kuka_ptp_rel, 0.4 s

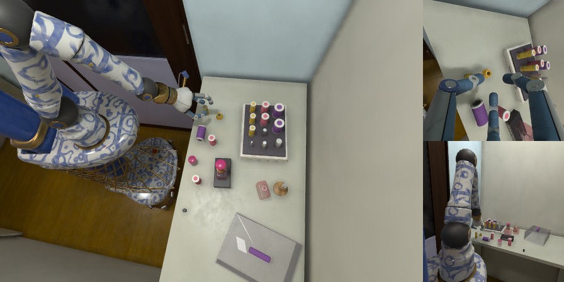R joints -13 19 -3 137 -9 -19 70, 530 101 107, 66 17 -73, 54 -79 30, 38, tips 0 -27 147, 24 14 146, -23 13 146. Torso joints 525. Base. Camera 644 -327 831, -11 35 -93, 99 3 -10

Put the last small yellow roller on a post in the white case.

PTP_REL {A1 -7.00, A2 -1.56, A3 -3.10, A4 6.00, A5 7.46, A6 -4.48, A7 -6.68}
GRIP(38.4)
